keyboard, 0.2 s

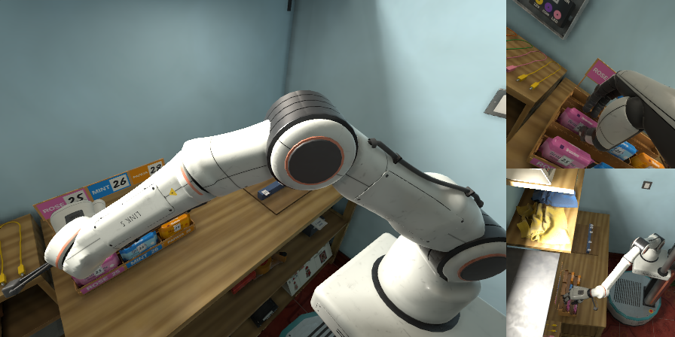R -439 550 397, -23 93 27, -63 -36 69, 30, tips 21 41 176, 33 93 178, 9 93 178, -14 60 81, -31 59 74. Base. Camera 1493, 2 59 81, 100 -4 0

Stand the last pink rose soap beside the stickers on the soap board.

> d4 r29 s4 k2 l2 z4 index 0 -1 0 ring 0 -1 7 little 0 -1 2
